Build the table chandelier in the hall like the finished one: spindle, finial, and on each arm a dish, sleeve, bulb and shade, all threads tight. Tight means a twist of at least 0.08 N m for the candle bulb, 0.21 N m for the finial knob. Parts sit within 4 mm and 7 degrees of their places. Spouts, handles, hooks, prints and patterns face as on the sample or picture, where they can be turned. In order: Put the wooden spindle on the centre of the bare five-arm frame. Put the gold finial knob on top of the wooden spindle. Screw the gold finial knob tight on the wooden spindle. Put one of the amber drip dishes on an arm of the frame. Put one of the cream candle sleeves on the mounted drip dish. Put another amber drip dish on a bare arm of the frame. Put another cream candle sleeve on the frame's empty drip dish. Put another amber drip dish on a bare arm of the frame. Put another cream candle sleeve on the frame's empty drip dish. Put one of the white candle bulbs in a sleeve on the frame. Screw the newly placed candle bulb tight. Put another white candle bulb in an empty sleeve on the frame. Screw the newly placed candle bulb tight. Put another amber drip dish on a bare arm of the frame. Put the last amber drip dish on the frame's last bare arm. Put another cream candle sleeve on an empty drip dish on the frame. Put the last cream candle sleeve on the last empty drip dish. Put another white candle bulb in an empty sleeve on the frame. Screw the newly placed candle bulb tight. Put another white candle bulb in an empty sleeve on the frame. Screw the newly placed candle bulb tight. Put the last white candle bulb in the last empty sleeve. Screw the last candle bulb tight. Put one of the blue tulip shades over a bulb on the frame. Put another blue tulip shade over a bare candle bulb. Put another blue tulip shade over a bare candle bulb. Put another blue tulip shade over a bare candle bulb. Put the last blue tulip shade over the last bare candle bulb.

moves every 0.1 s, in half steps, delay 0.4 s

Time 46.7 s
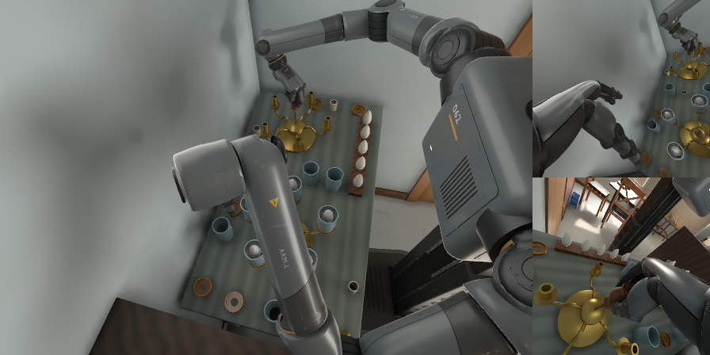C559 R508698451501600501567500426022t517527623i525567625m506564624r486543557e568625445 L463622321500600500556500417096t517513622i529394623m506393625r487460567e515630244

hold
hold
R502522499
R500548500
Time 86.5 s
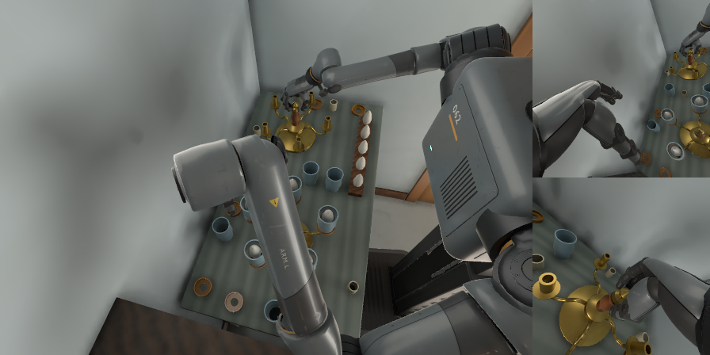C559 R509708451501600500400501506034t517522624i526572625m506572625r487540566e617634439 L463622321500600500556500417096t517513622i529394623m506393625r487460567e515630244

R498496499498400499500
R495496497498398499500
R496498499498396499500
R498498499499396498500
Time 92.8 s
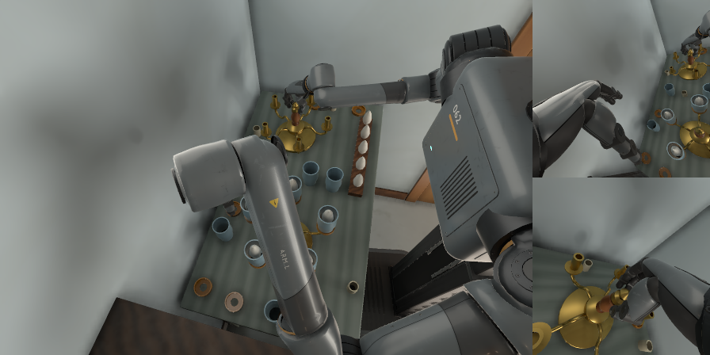C559 R509708451501600500415500552036t517521624i526573625m506573624r487542562e618653425 L464621321500600500556500417096t517513622i529394623m506393625r487460567e515630244

R499498504500426500500e451428546
R499496504499424498500
R499496502498418499500
R498496501498414501500
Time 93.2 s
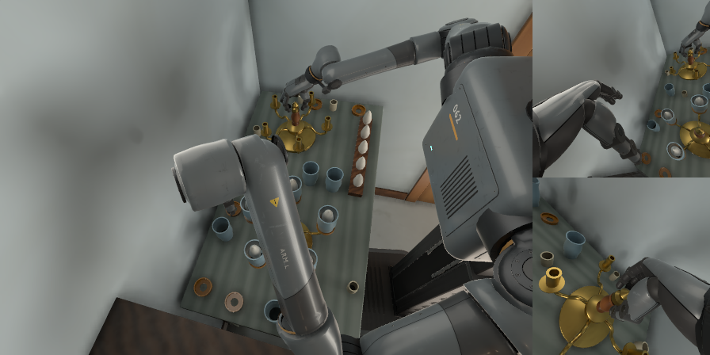C559 R509708451500600501401500487034t517521624i526572625m506572625r487540566e615628443 L463622321500600500556500417096t517513622i529394623m506393625r487460567e515630244

R498498499498404499500
R498498499498394499500
R497498497498390499500
R499498496499390498500
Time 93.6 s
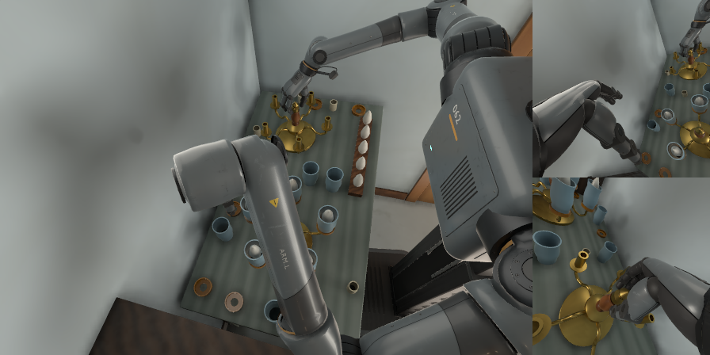C559 R509708452500600501421501439034t517521624i526572625m506572625r487540567e603628446 L463622321500600500556500417096t517513622i529394623m506393625r487460567e515630244

R499498496501390498500
R499496496501392496500
R499496498501410496500
R500498500501432498500
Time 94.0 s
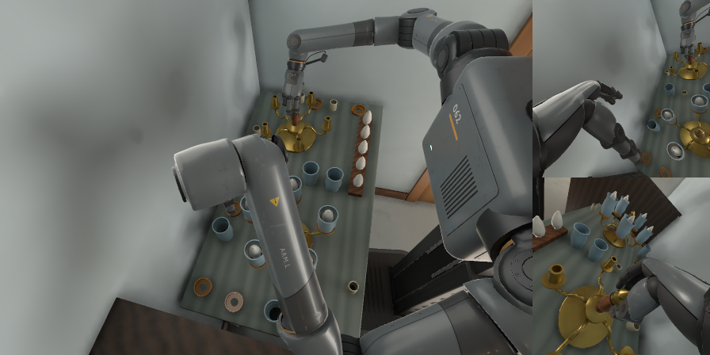C559 R508708451499600500488500401034t517522624i526572625m506572625r487540567e583633444 L463622321500600500556500417096t517513622i529394623m506393625r487460567e515630244

R502500499501464498500
R502498499501488498500
hold
hold
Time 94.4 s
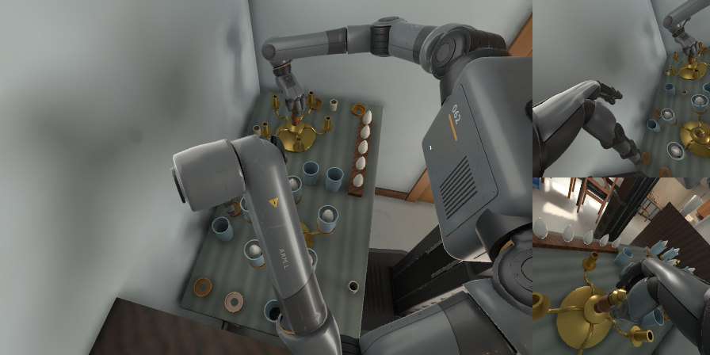C559 R508708450499600499561500421034t517522624i526572625m506572625r487540567e569634441 L463622321500600500556500417096t517513622i529394623m506393625r487460567e515630244

hold
R500500500500502500500t500502500i500499500m500499500
R500500500500504500500t500507500i499493500m500493500
R500500500500506500500t500513500i499488500m500488500
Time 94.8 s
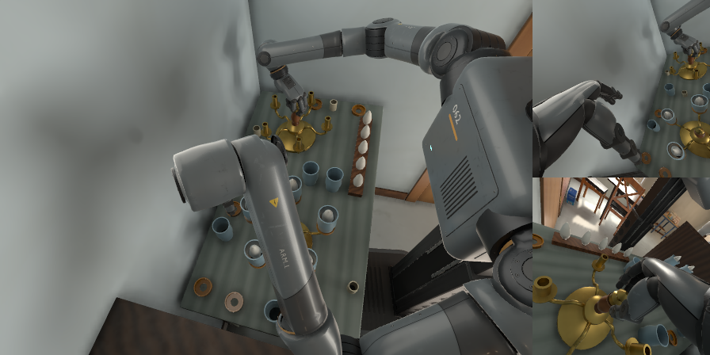C559 R508707450500600500565500424034t517522624i526572625m506572625r487540567e568634441 L463622321500600500556500417096t517513622i529394623m506393625r487460567e515630244

R500500500500508500500t500503499i500499499m500499499
R502500499500512500500t501506498i500500499m500501499r500500499
R502500499500530500500t502512496i500497498m500500498r500500497
R502498499500552500500t502516495i500494498m500495498
R504498501501574502500r500500497e551492517
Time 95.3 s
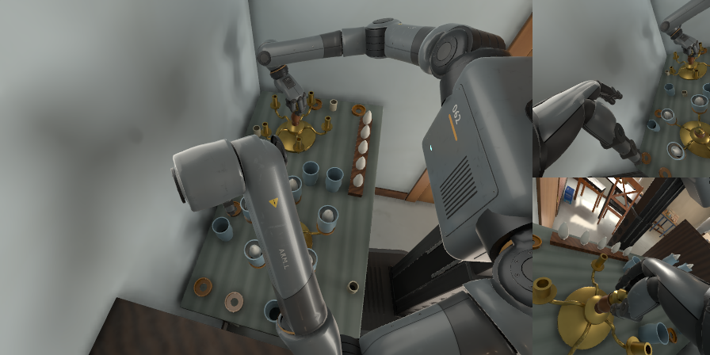C559 R508708451500600500563500422021t516527625i525565625m506564625r487540567e568634441 L463622321500600500556500417096t517513622i529394623m506393625r487460567e515630244

R504498499501590502500t503516496i499493499m500496499r500500497
R506496498499598502500r500500497
R506496498499600502500r500500497
R504498499500602500500r500500497
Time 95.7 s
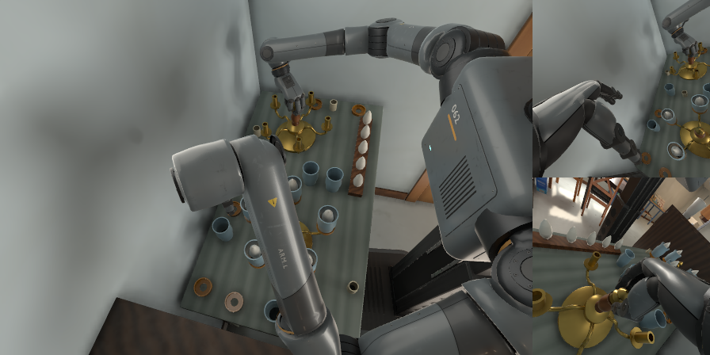C559 R508708451500600500530500405019t515529623i525566624m506563623r487540563e575634443 L463622321500600500556500417096t517513622i529394623m506393625r487460567e515630244

R503498497500600500500t505515496e593472506
R503498497501600502500m500496499r500501498
R504498499501598502500
R505498496501590502500
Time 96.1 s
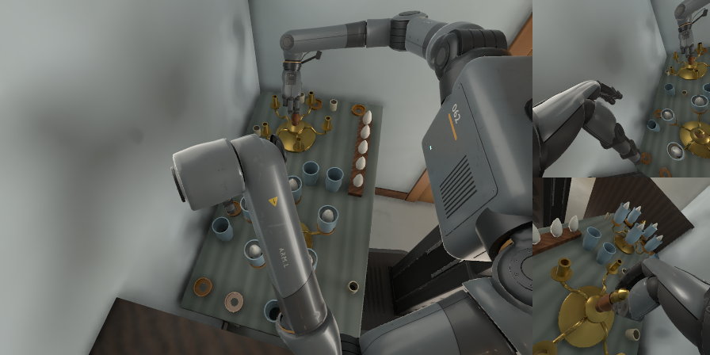C559 R508708452500600500465500406019t515529623i525565624m506563623r487540560e593632445 L463622321500600500556500417096t517513622i529394623m506393625r487460567e515630244

R503500495501578502500i499491497r500501499e553494489
R502500493501574502500e552540470
R500498494501576502500
R500498494501576502500
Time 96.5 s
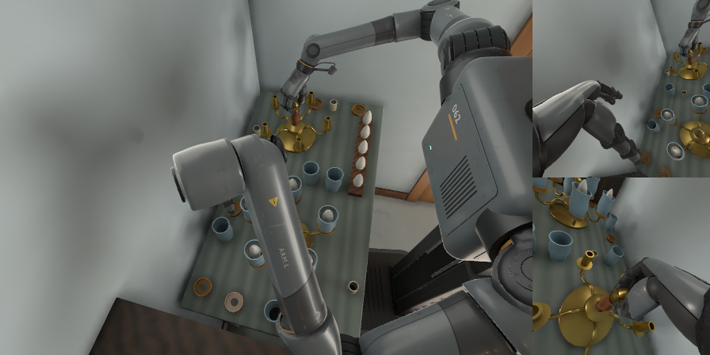C559 R508708452501600500411501454019t516530623i525567625m506563623r487541558e609623446 L463622321500600500556500417096t517513622i529394623m506393625r487460567e515630244

R500498494501584502500
R498498494501594502500
R499498496502598501500
R497498497502600499500
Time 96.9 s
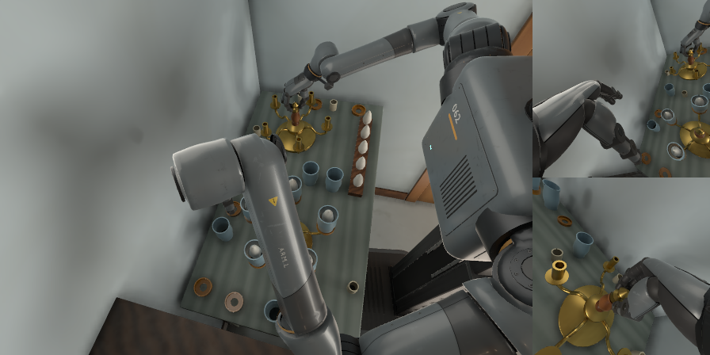C559 R509708452501600499401501517018t516530623i525566624m506563623r487542557e618637438 L463622321500600500556500417096t517513622i529394623m506393625r487460567e515630244

R497498497502602499500
R497498497502600499500
R495498497502588499500e419544457
R495498497502570499500
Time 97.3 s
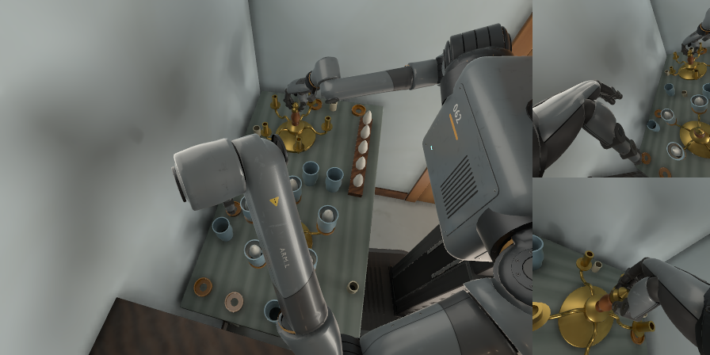C559 R509708452500600499438501578018t516530623i525566624m506563623r487542557e614659420 L463621321500600500556500417096t517513622i529394623m506393625r487460567e515630244

R498498499502546499500
hold
R498498501500504500500
hold
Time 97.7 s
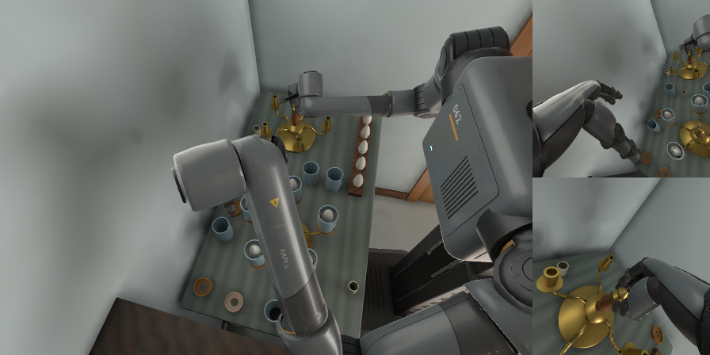C559 R509708451500600500498500600018t516530623i525566624m506563623r487542557e598669409 L463622321500600500556500417096t517513622i529394623m506393625r487460567e515630244

Rt503512496i499492498m500496498r500501500
R498498501500498500500t501506499i500496499m500498499
R498498499500494500500t500499500i500501500m500501500r500499500
R498498499500490500500r500499500
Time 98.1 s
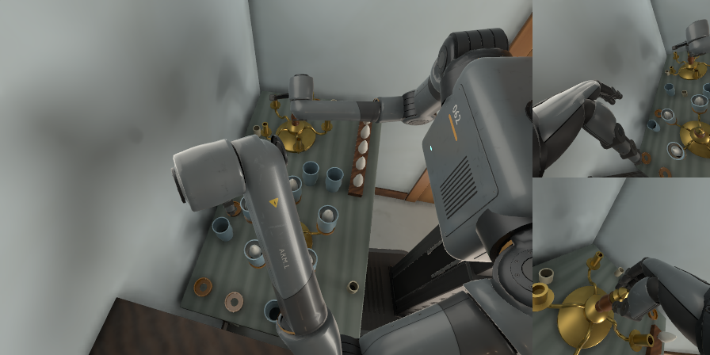C559 R509708451500600500506500600018t516530623i525566624m506563623r487542557e595670408 L463622321500600500556500417096t517513622i529394623m506393625r487460567e515630244

R499498498500488500500t500499500i500502500m500502500
R500498500500472500500t500498500i500502500m500502500
R500498500500448500500t500496500i500504500m500504500
R502500501500424500500t501494500i500504500m500506500r500499504e573462543
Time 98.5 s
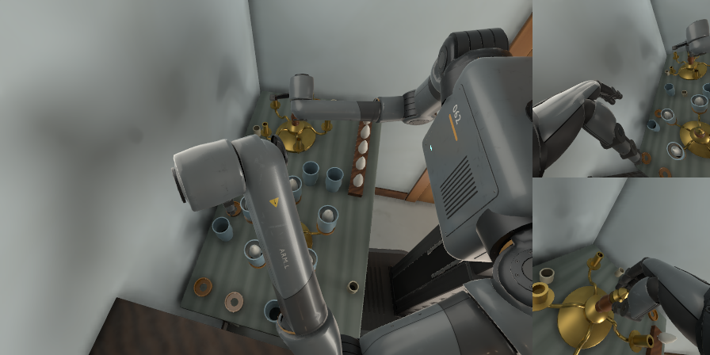C559 R509708451500600500502500600022t516528623i525568624m506564623r487542557e597670409 L463622321500600500556500417096t517513622i529394623m506393625r487460567e515630244

R502500501498404501500i500502500m500506501r500498506
R502500501498392501500r500499507
R502500501500390500500r500500505
R501498502500396500500r500500504e537396585
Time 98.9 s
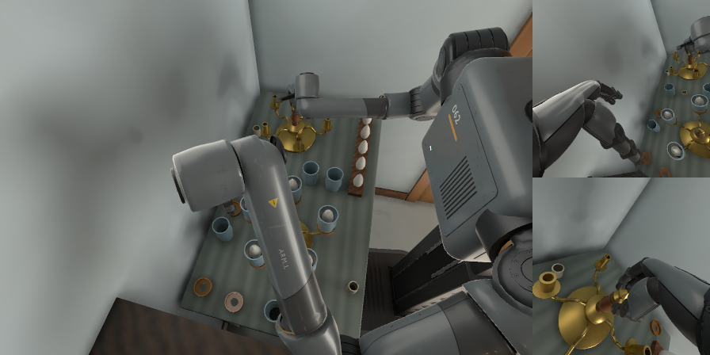C559 R508708451500600500474500596028t516525623i526571624m506568624r487542557e607665414 L463622321500600500556500417096t517513622i529394623m506393625r487460567e515630244

R498498501498406501500
R498498501498414501500
R501500502498422501500
R501498504498430501500e451404554
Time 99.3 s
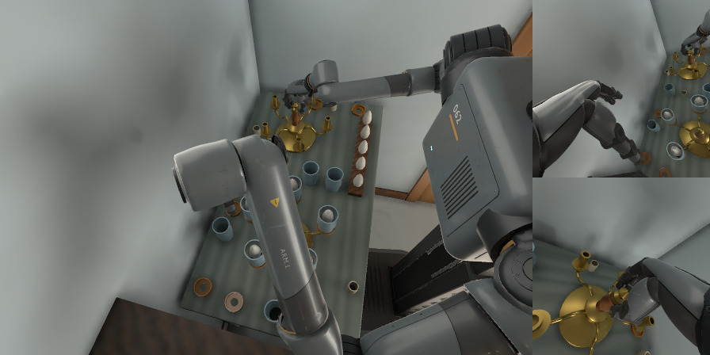C559 R509708451501600501408500540034t517522623i526572624m506572625r487540565e619647430 L464621321500600500556500417096t517513622i529394623m506393625r487460567e515630244

R500498506500434500500
R499498502499428498500
R498496501499422498500
R498496499498414499500
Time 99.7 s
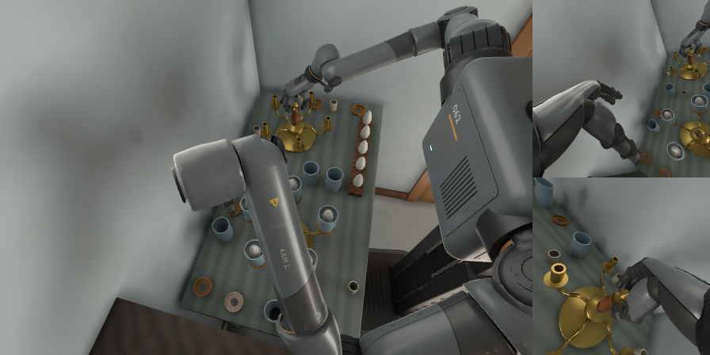C559 R509708451500600500402500481034t517521623i526572624m506572625r487540567e613623445 L463622321500600500556500417096t517513622i529394623m506393625r487460567e515630244

R499498498498402499500
R497498497498394499500
R497500497499390498500
R499500498501388498500
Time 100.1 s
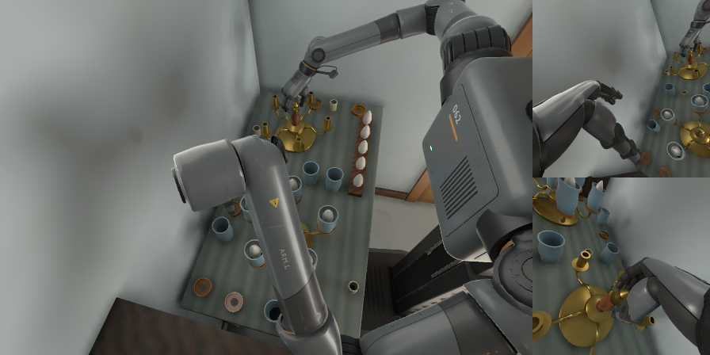C559 R509708451500600501429501430035t517521623i526572624m506572625r487540567e602627447 L463622321500600500556500417096t517513622i529394623m506393625r487460567e515630244

R499498498501390498500
R499496498501398496500
R499498498501414496500
R500498500501438498500
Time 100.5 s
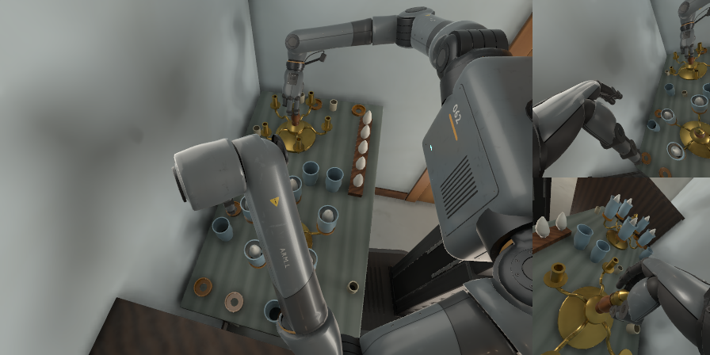C559 R508708451499600500493500400035t517521623i526572624m506572625r487540567e582633445 L463622321500600500556500417096t517513622i529394623m506393625r487460567e515630244

R500498500501470498500
hold
hold
R502500499500500500500
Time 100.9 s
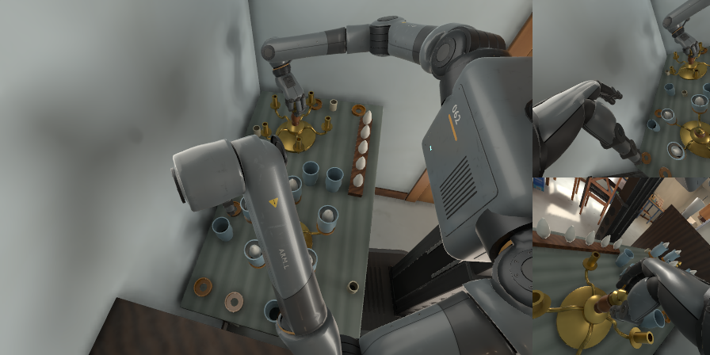C559 R508708450499600499562500422035t517521623i526572624m506572625r487540567e569634441 L463622321500600500556500417096t517513622i529394623m506393625r487460567e515630244

hold
R500500500t500504500i500496500m500496500
R500500500502504499500t500510500i499491500m500490500
R500500500500508500500t500511500i499489500m500488500
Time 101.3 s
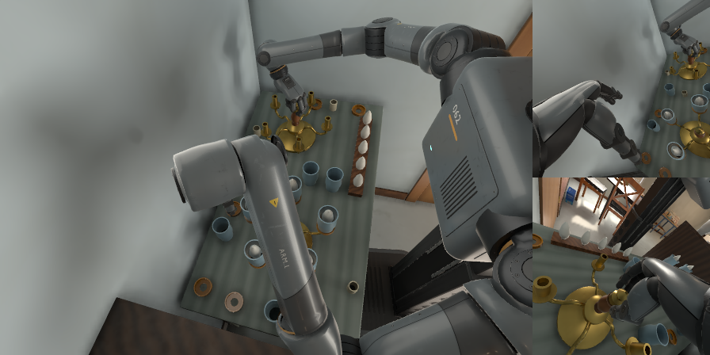C559 R508708450500600499565500424035t517521623i526572624m506572625r487540567e568634441 L463622321500600500556500417096t517513622i529394623m506393625r487460567e515630244

R502500501500508500500t501500500i500501500m500501500
R502500499500516500500t501504498i500501499m500502499r500500499
R502500499500536500500t502511497i500498499m500500498r500500497
R502500501501558502500t502516495i500495498m500495497e535492513
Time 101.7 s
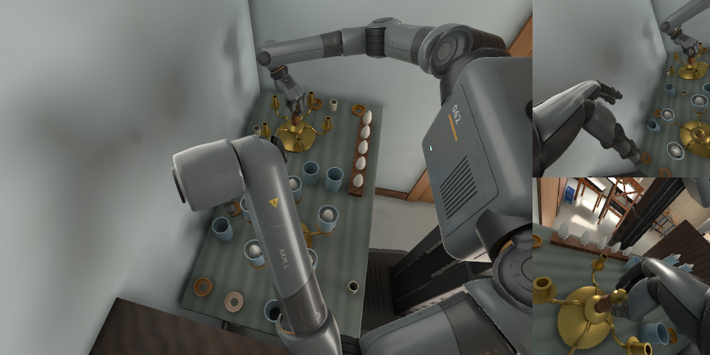C559 R508708451500600500563500422022t516526624i525565625m506564625r487540567e568634441 L463622321500600500556500417096t517513622i529394623m506393625r487460567e515630244

R504498501501580502500t502514496m500496498r500500497
R506498498500596500500t503516496i499493498m500495499r500500497
R506498498498600501500r500500497
R506498498499600502500r500500497
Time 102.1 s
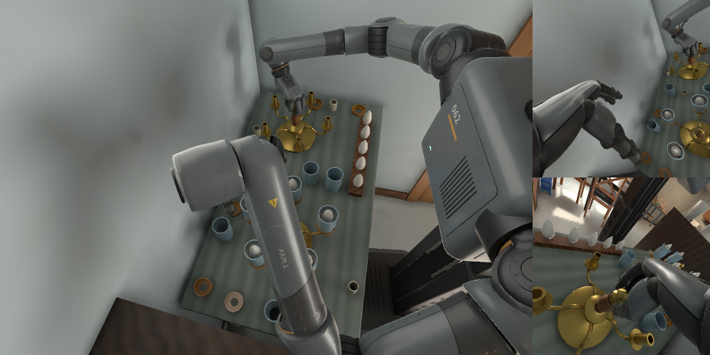C559 R508708451500600501533501406020t515528623i525566624m506563622r487540564e572634442 L463622321500600500556500417096t517513622i529394623m506393625r487460567e515630244

R506498498501600502500t505515496r500500497e595472512
R506498498500600500500
R506498498498600501500i499492498r500501498
R505500496501594502500
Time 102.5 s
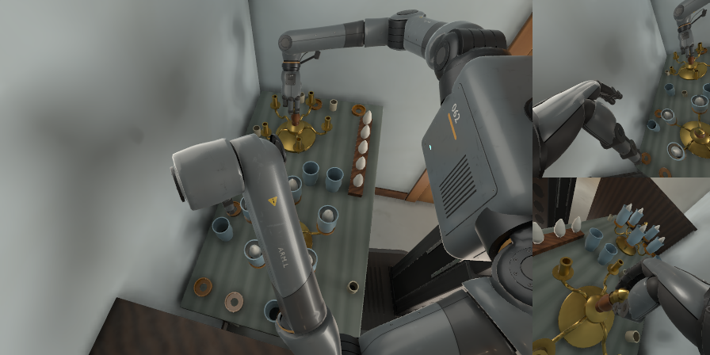C559 R508708451500600500469500405019t514529623i525566624m506562623r487540560e590632446 L463622321500600500556500417096t517513622i529394623m506393625r487460567e515630244

R505500496501580502500
R505500494499568502500r500501499e540484495
R504500493499564502500e548534478
R502500491501568502500
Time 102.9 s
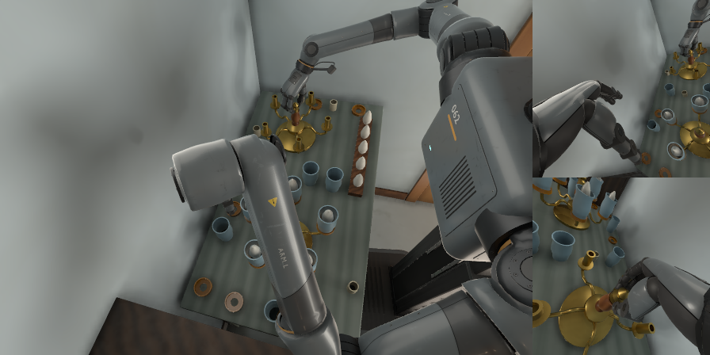C559 R508708452501600501409501458019t516530623i525566624m506563623r487541558e606623447 L463622321500600500556500417096t517513622i529394623m506393625r487460567e515630244

R502498493501570502500
R502498493501576502500
R500500494500590500500
R498500494502598499500i499489498m500494498r500501500
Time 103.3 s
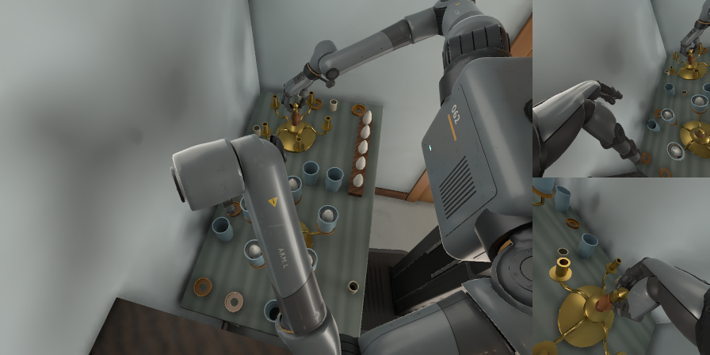C559 R509708452500600500400500507019t516530623i525567624m506563623r487542557e616628443 L463622321500600500556500417096t517513622i529394623m506393625r487460567e515630244

R498498494502600499500
R496498495501600502500
R497500497501600502500
R497500497502592499500e417550451
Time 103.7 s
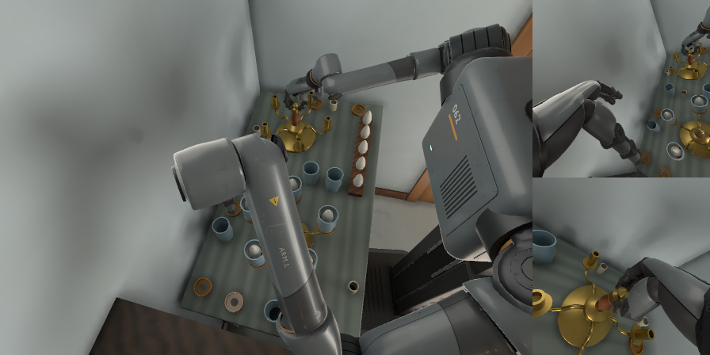C559 R509708452500600500427500568018t516530623i525567625m506562623r486542557e618651427 L463621321500600500556500417096t517513622i529394623m506393625r487460567e515630244

R497498497501576498500
R497498497499554498500
R497498497500526500500
hold
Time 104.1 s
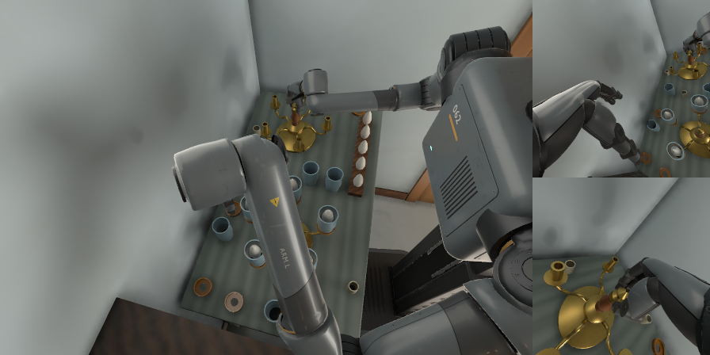C559 R509708451499600500488500599018t516529623i525566625m506561623r486543557e604666413 L463621321500600500556500417096t517513622i529394623m506393625r487460567e515630244

hold
hold
R496498499500498500500t502508498i500494498m500498499
R496498499500494500500t500501500i500499500m500499500
